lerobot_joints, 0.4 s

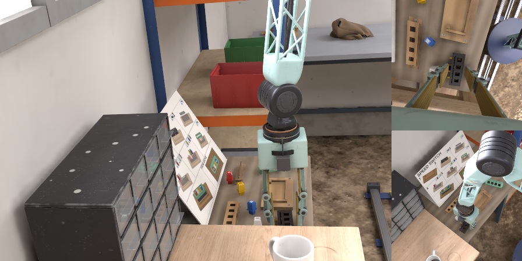R joints -27 43 129 1 9 111, 553 264 37, -1 0 -100, -100 -8 1, 56. Torso joints 160. Camera 501 1430 804, 20 -90 -39, -98 -18 -10
{"j1.pos": -26.7, "j2.pos": 42.8, "j3.pos": 128.8, "j4.pos": 1.2, "j5.pos": 8.8, "j6.pos": 110.9, "grip.pos": 32, "t1.pos": 159.5}

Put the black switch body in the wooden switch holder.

{"j1.pos": -26.7, "j2.pos": 43.1, "j3.pos": 128.8, "j4.pos": 1.3, "j5.pos": 8.5, "j6.pos": 110.9, "grip.pos": 16, "t1.pos": 159.5}
